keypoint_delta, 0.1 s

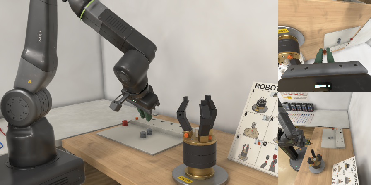R 11 271 981, 17 77 61, -73 -32 61, 13. Base. Camera 466, -1 19 98, 100 4 0

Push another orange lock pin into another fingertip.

R513481452503500497517515478 B500500500
